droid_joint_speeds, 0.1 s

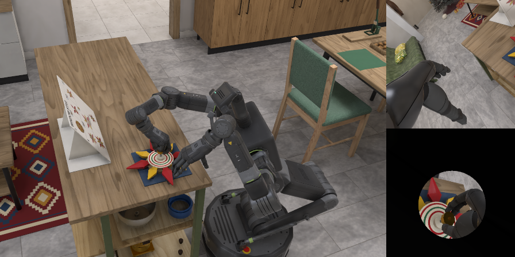R joints 124 11 -80 64 134 -110 -90, 518 -12 869, 0 0 -100, -93 38 0, 23, tips 15 27 124, 23 65 125, 7 64 125, -10 43 56, -22 42 51. L joints 163 60 -81 95 99 -110 38, 459 328 1083, 0 0 -100, -100 0 0, 96, tips 15 12 123, 21 -106 124, 4 -106 125, -13 -107 122, -28 -104 102. Torso joints 65. Base. Camera 719 1315 2103, -20 -75 -63, -98 21 5

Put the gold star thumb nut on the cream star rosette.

[0.09, 0.43, -0.14, 0.54, 0.07, 0.83, 0.92, 0.92, 0.000, 0.000, 0.000, 0.000, 0.000, 0.000, 0.000, 0.000, 0.000, 0.000, 0.000, 0.000, 0.000, 0.000, 0.000, 0.01, 0.00, 0.00, 0.00, 0.00, -0.01, 0.00, 0.00, 0.000, 0.000, 0.000, 0.000, 0.000, 0.000, 0.000, 0.000, 0.000, 0.000, 0.000, 0.000, 0.000, 0.000, 0.000, -0.002, 0.000, 0.000, 0.00]
